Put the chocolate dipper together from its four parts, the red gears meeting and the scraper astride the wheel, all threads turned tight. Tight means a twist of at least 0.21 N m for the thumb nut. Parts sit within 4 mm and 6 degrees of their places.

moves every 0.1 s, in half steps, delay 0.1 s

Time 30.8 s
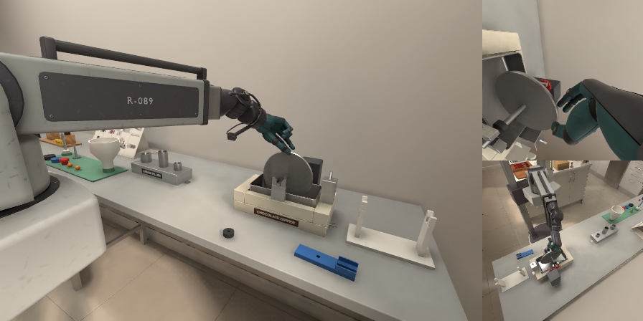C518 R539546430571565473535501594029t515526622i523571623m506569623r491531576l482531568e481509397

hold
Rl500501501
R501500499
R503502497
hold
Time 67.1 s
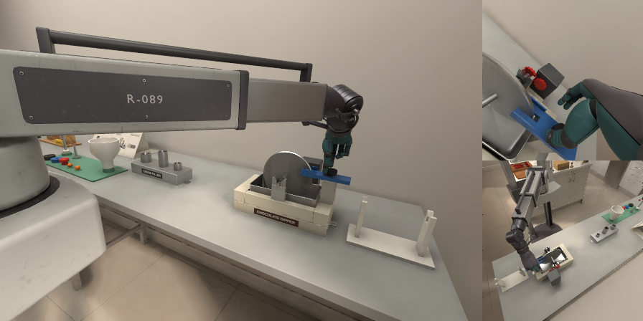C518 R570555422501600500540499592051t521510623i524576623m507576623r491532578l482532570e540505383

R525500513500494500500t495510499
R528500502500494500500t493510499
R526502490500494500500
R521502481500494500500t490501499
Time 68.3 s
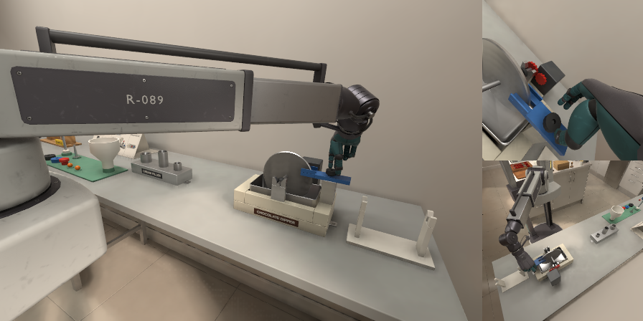C518 R573555417501600501530499595045t506516621i524576623m507576623r491532578l482532570e545505378

Rt510501500
Rt509503500
Rt508505500
Rt507506499
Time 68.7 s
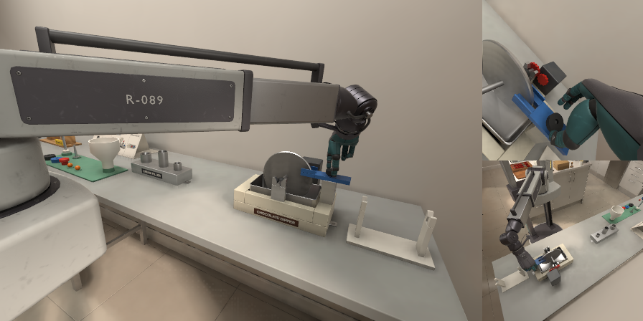C518 R572556417501600501530499596049t513512623i524576623m507576623r491532578l482532570e544506378

Rt506508499
R498500504500500500500t505509499
Rt504510499
R497500505t503511498
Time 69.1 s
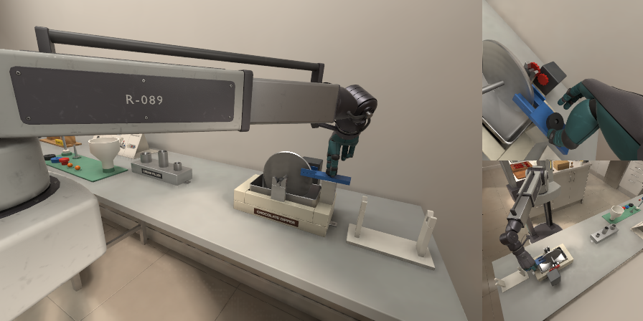C518 R572556417501600501529499596049t516512623i524576623m507576623r491532578l482532570e544506378

R489502512t503512498
R483502520t503513498
R483500529t502514498
R492500534t500516497
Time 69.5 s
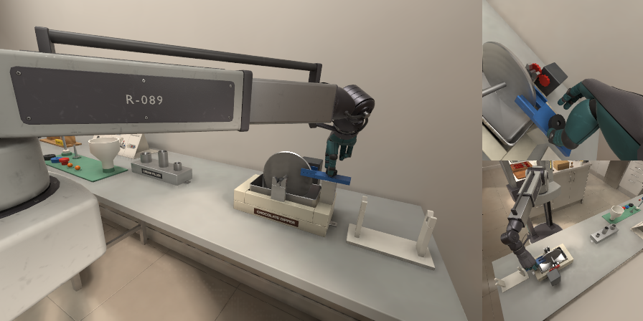C518 R570556418501600501529499596048t518513623i524576623m507576623r491532578l482532570e543506379

R505500533t498517497
R515500529t496513497
R524500519t495507499
R529502509t496499501
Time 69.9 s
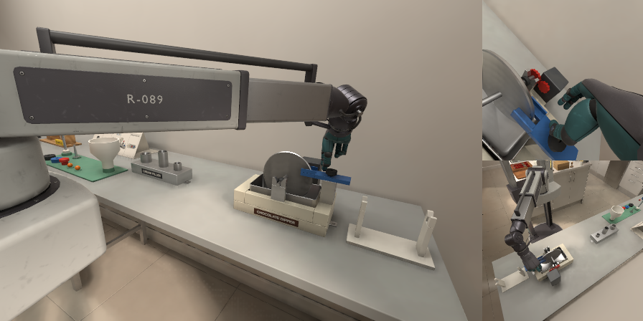C518 R570556424501600501530499596033t519528620i524576623m507576623r491532578l482532570e543506384

R527502497t498492502
R522500489t499490502
R514500480
R507500475t499491501
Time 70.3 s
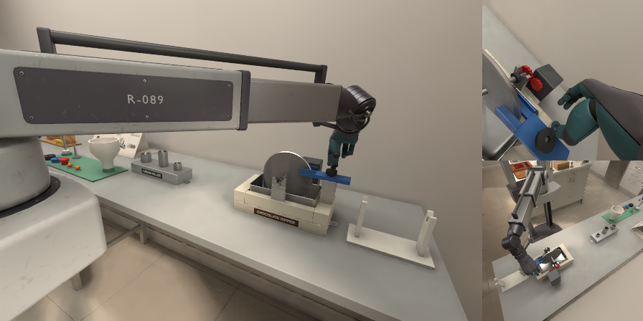C518 R576556424501600501529499596035t516526621i524576623m507576623r491532578l482532570e548506384

R512500489t499490502
R521500511t500488502
R514498495t500491501
R497498457t500499500
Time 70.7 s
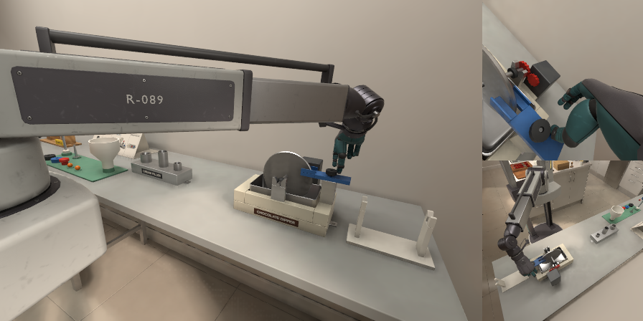C518 R579555422501600501529499596043t515518622i524576623m507576623r491532578l482532570e551506383

R466498450t500503500
R440500468499498501500
R450502488499478501500
R479502497500452500500
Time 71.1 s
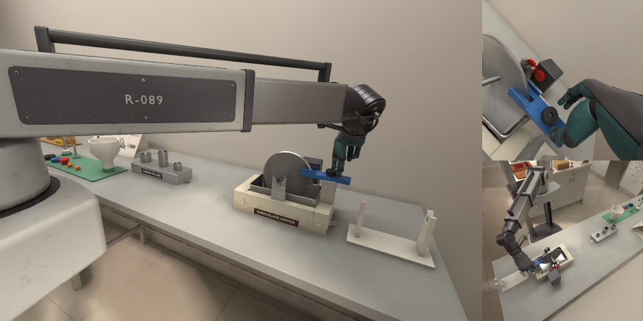C518 R573555414501600501529499596043t515518622i524576623m507576623r491532578l482532570e545505376

R499500501500436500500
R503500503500434500500
R503500503499454501500
R503500503500480503500
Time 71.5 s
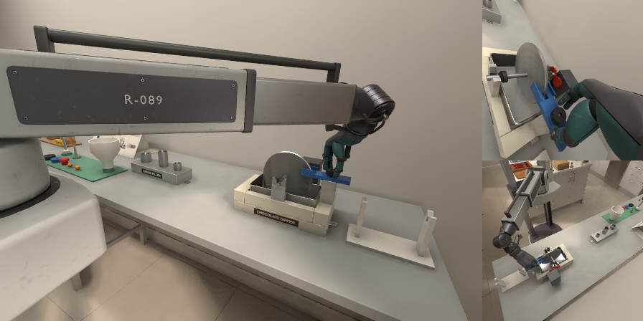C518 R570555413501600501490500599042t515519622i524576623m507576623r491532578l482532570e553505376

hold
hold
R500500503500502500500t500502500i500497500m500499500
R500502503500504500500t500505500i500494500m500496500
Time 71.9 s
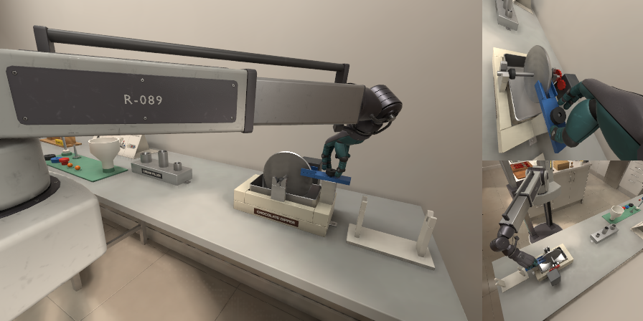C518 R571555413500600501481499598042t515519622i524576623m507576623r491532578l482532570e556505377

R500502503500506500500t500508500i500491500m500492500
R500502503t500511499i500489499m500490500
R500502503499504499500t500511499i500493499m500489500
R500502503499506499500t500500499i500497500m500495500
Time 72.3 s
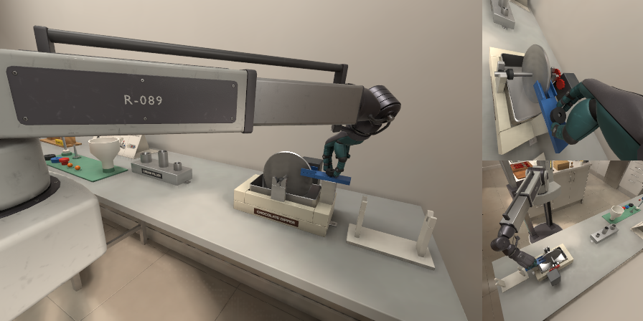C518 R571556413500600501484499599030t515524623i524569623m507571623r491532578l482532570e555506377

R499500501500506500500t501501499i500499500m499500500
R499502501500512500500t502513496i499493499m499495498r500499498l501500499
R501502501500534500500t503526491i498488497m499489495r500499496l501499496
R500500503500556500500t505532486i497483495m500485493
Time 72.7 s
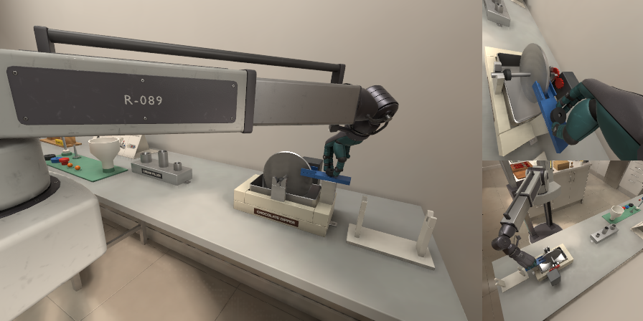C518 R571556414501600500490500599025t514526622i524566623m506566623r491532578l482532570e554506376

R499500501500568500500r500499496l501499496
R500500503500568500500t505532486i497483495r500499496l502500496
R500500503500568500500m499486494r500499496
R500500503500570500500t506531486r500499496l501500496
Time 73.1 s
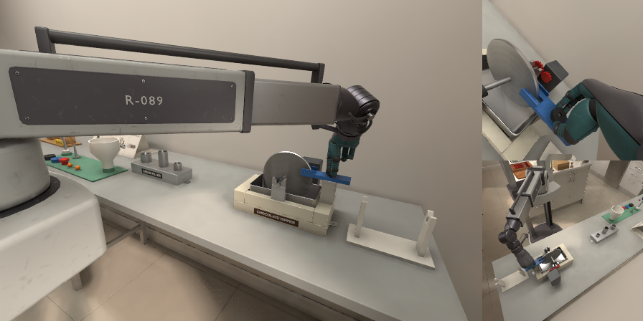C518 R571556413500600500534500594021t513528622i524565623m507564622r492530574l483531565e542506375

R500500503499572499500i498483495r500499496l500499496
R500500503499570499500
R500500503499570499500r500499496l500500497
R500500503499570499500
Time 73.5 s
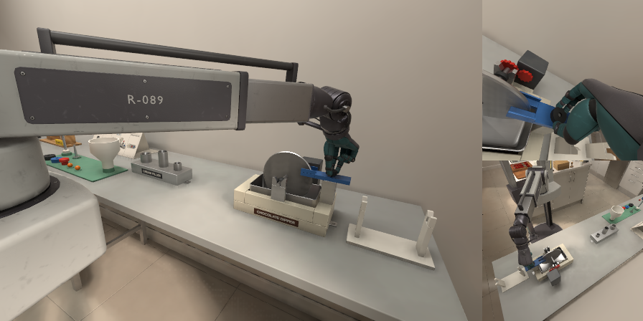C518 R571556413500600501575500566021t513528622i524565623m506564622r492529569l483530560e530506380

R500500503500570500500t507531486r500500496l500501498
R501500504500570500500
R501500504497570500500r500500496
R501500504497570500500
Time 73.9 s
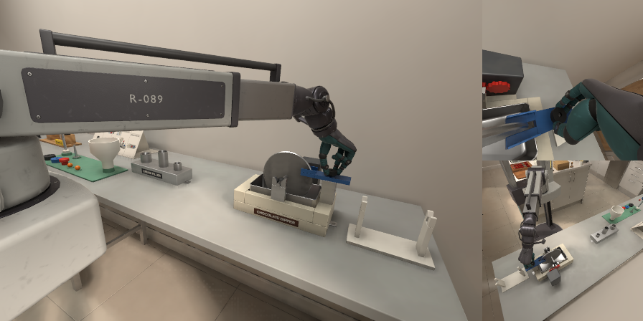C518 R570556413500600501596500527021t513528622i525565623m506564622r492529566l483531557e523506389

R501500504499570499500
R501500504499570499500
R503500503499570501500t510531486
R503500503499572501500
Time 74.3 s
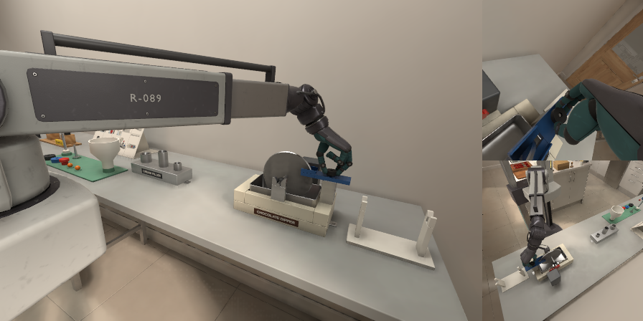C518 R570556413501600501596499471021t510529621i525564623m506565623r492529564l483531556e522506402

R503500503499572501500t513531486m499484493
R503500503499572501500
R503500503499570501500
R503500503499566501500
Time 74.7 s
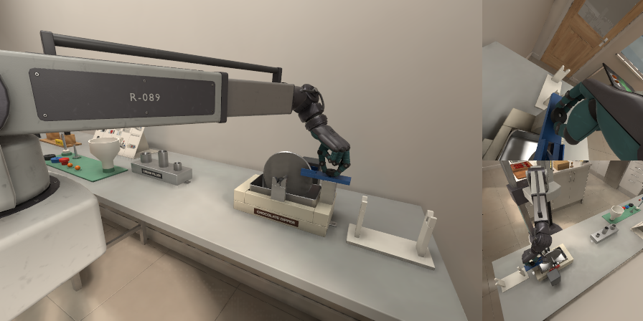C518 R570556413501600501569500428021t511528622i525564623m507565622r492529564l483531556e529506414

R503500503499542501500t513532486i496483495
hold
Rt515532486
hold
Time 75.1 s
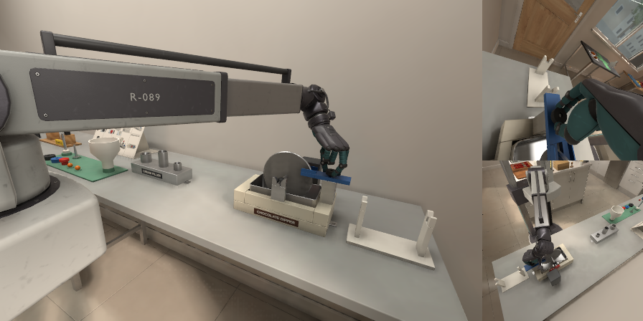C518 R570556413501600500544500410021t510528621i524564623m507565623r492529564l483531556e535506420

Rt513525490i498487496m499488495
Rt504509498i499496499m500496499r500500499
R503498503500498503500t499500500i500501500m500501500r500500501
R503498503500496503500t500499500r499500500
R501498501500496500500i500501500r500500499
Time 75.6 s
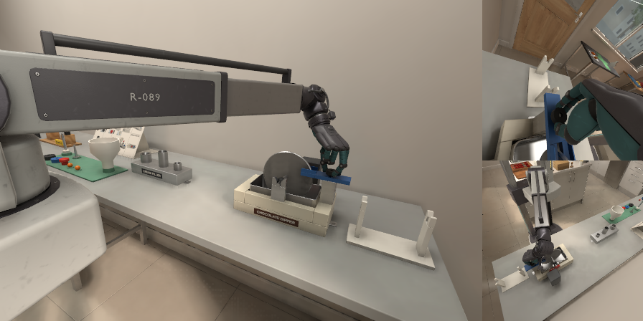C518 R570556413501600500545500411023t509527622i524565623m507566623r492529564l483531556e535506420

R501498501500496500500t501499500m500501500r500500499
R500498503500490500500t501498500i500503500m500503500
R501500501500458500500t503493500i500506500m500507500r500500503l500499504
R500500500500424500500t505492499i500509500m500510499r500501506l500500504
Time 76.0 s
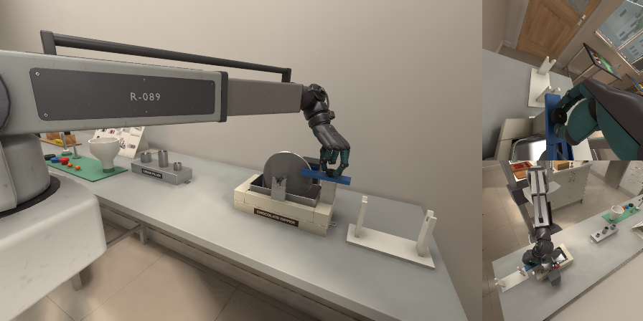C518 R571556414500600500549500413027t509525622i524567623m507568623r492528565l483531557e535505419

R499500499500402500500t504495500i500506500m500507500l500500507
R497500500500394500500t503499500m500502500r499503506l500500507
R500500500501390499500r499502507l500501509
R500500500501388499500m500498500r499501506
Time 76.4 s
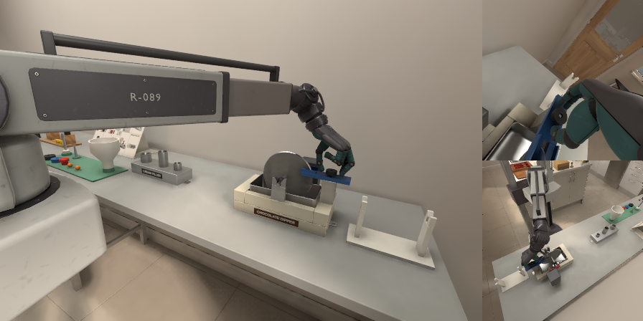C518 R571556414499600500592500460042t514519622i524575623m507577623r492530571l483531563e525505406

R500500500501390499500l500501505
R500498500501396499500r500500501
R501498499503434497500l500501502
hold
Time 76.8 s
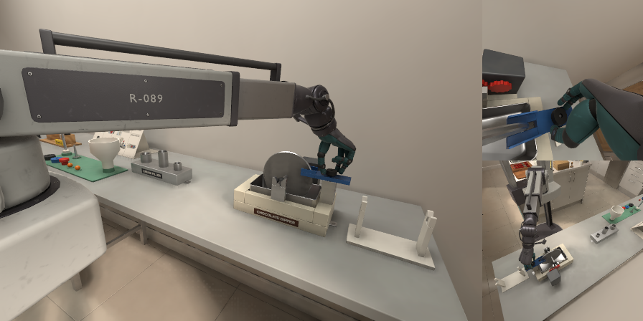C518 R570556414500600499593500537040t514520622i524575623m507575623r491531578l482532570e525505387

R501500501501496501500
hold
hold
R499502501500502500500t501501500i499498500m500498500
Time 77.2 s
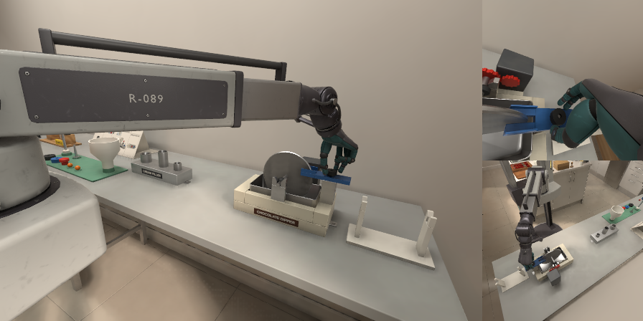C518 R571555414500600500588500547040t514520622i524575623m507575623r491531578l482532570e526505384

R499502501500504500500t501505500i499495500m500495500
R499502501500504500500
R501502501500504500500t500504500i500495500m500495500
R501502501500506500500t500504500i500495500m500495500
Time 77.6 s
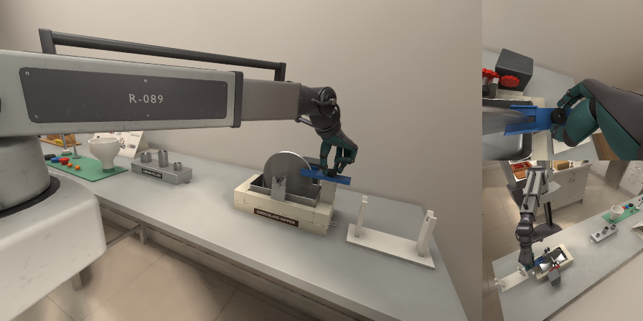C518 R570556414500600500589500545033t515523622i523571623m507571623r491531578l482532570e526505384

R501502501500506500500t500499500i500495500m500495500
R499502501500506500500i500495500m500495500
R500502503500512500500i500495500m500495500
R500502503500532500500t500506499i500497499m499497499
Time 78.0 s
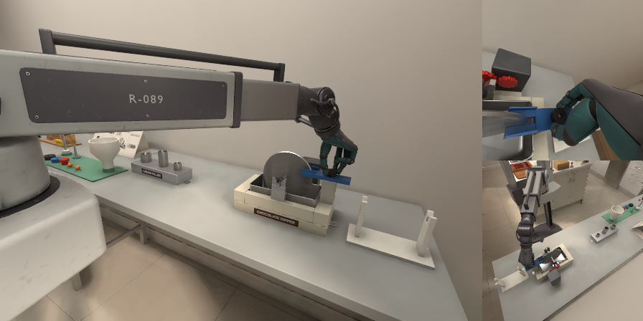C518 R571556413500600501591499541028t515523622i523566623m507566623r491531578l482532570e525506385

R499502501499554501500t501518496i499491498m499492497r500499496l501500498
R500500500499566501500t503528490i498486496m499487494l501499496
R500500500499568499500t504529488i497484495m499483492r500499496l502499496
R500500497499570499500t507530488i497483495m499480491r500499496l502499496
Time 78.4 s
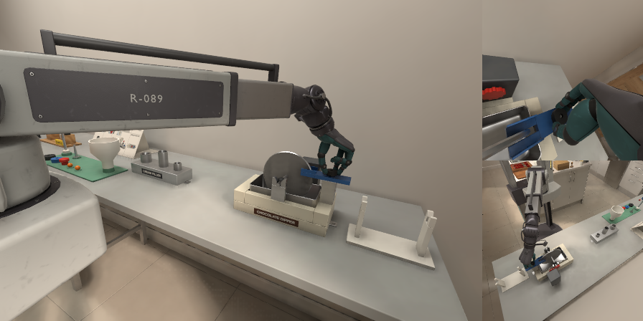C518 R571556414500600501600500509023t512527621i524563623m506566623r491531576l482532568e523506393

R500500497497568500500t510529488r500499496l502500496
R500500497499550501500m498479491r500499496l501499496
R499500496499534501500t514529488r500499496l501499496
R499500496499526501500t516530488i496486496r500499496l500499496
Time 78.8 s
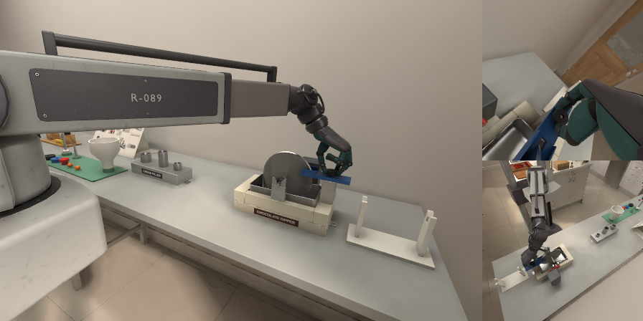C518 R571556414501600501594500466021t507528621i525561622m507566623r492530572l484531563e524506404

R500500500500498500500
Rt517530487i496485495r500499496
Rt518531487m502482492r500500496l500501499
hold
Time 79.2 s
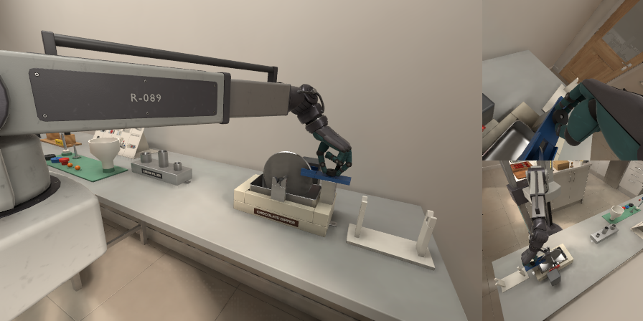C518 R571556414501600501593500463020t508527621i524561623m504564623r492529569l483530559e524506405

Rt517531486i496484495m501482492r500500496l500501499
Rt514527489i496486496m499484493r500500497
R500500503500500500500t506512497i498494499m499493498r500500499
R500500503500498500500t499500500i500499500m499500500r500500502
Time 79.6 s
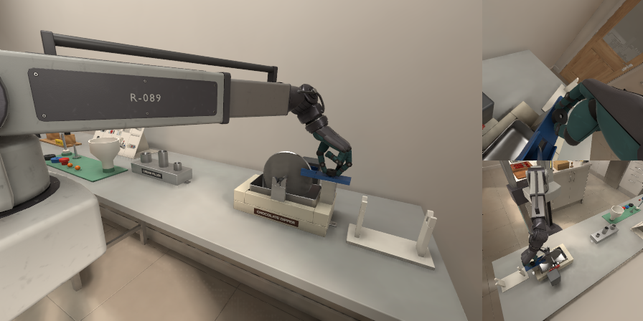C518 R571556414501600501593500463021t510527621i525562623m506565623r492528565l483531557e524506404

R501500501500498500500t500499500i500500499m500501500
R501498501t501499500i500501500r500500501
R500488500500502500500t501499500m501501500
R499472501500504500500t501498500i500503500m501502500
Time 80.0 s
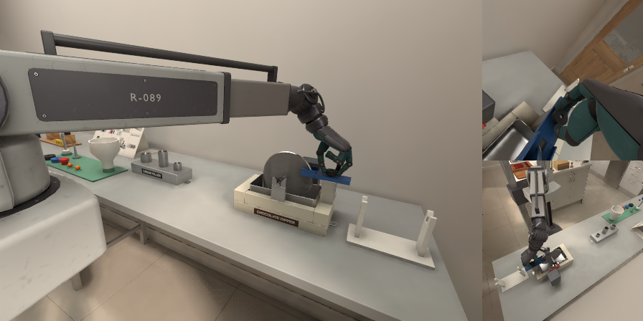C518 R571556414501600501593500464025t508525622i526563623m506567624r492528567l483531557e524506404

R493452498500504500500t502495500i499508500m500505499r500500502l500500503
R486436493t504493500i499511499m500508499r500500504l500500504
R475428484t504492500i499512500m500510499r500500505l499500509
R463426476t504492500i499512500m500510500l500500505
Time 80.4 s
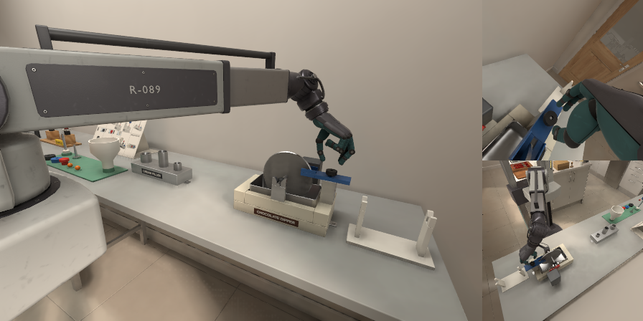C518 R569545413501600501593500462038t511520622i525572623m506574623r492528570l483531560e522498404

R455428473t502491500i499511500m500510500r499503506l499501505
R453432474t502494500l500502504
R459442478r499502504
R467454481r500501502l500501505
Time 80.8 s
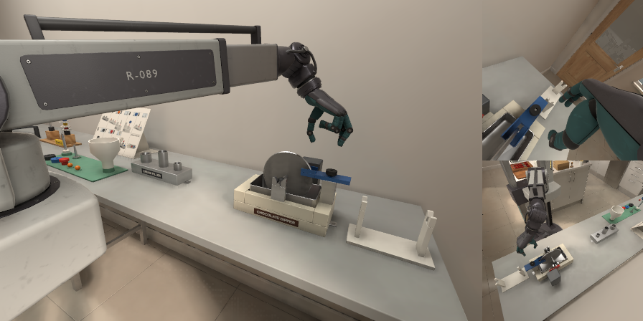C518 R561531408501600501593500462058t514511622i524584623m506584623r491531575l482532566e514485398

R481472487l500500502
hold
Rl500500501
hold
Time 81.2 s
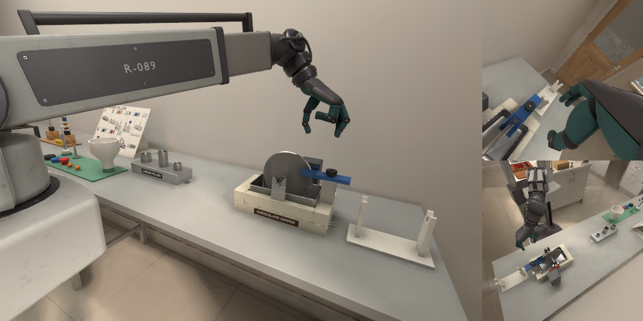C518 R556525405501600501593500462060t515510622i524585623m506585623r491532578l482532569e510480395

hold
hold
hold
hold
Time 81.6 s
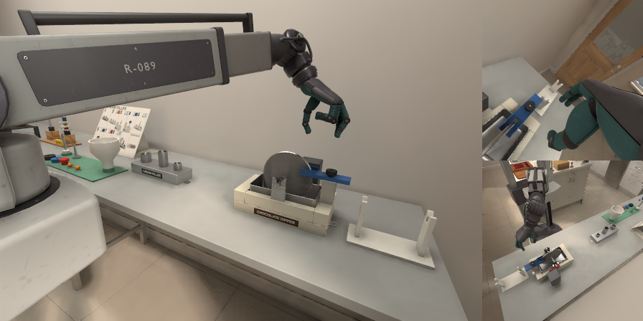C518 R556525405501600501593500462060t515510622i524585623m506585623r491532578l482532570e510480395

hold
hold
hold
hold
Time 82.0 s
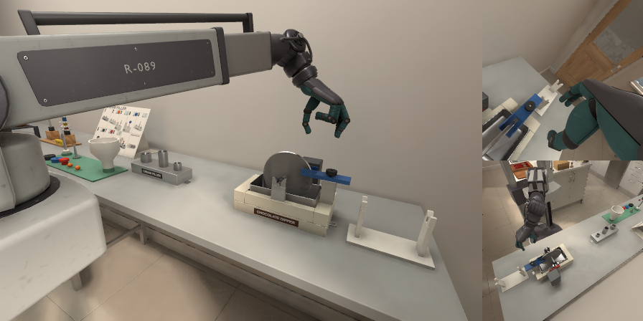C518 R556525405501600501593500462060t515510622i524585623m506585623r491532578l482532570e510480395

done
